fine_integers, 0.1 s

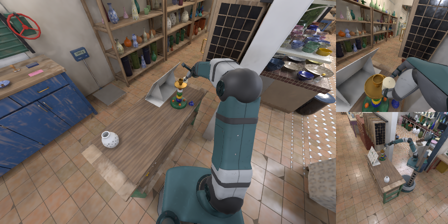R 740 131 345, 21 45 -87, 90 -43 0, 19, tips 15 22 124, 15 68 125, 7 44 63. Base. Head 7 52. Camera 14 182 847, 62 7 -78, 12 -99 0
74034,13148,34543,-23620,-14951,-6295,1909,1541,2193,12434,1539,6757,12549,670,4447,6312,0,0,0,1186,9029

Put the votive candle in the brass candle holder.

76491,12945,34129,-23699,-14856,-6314,407,1629,3270,12240,1714,5669,12326,672,4453,6307,-2,0,1,1179,9029
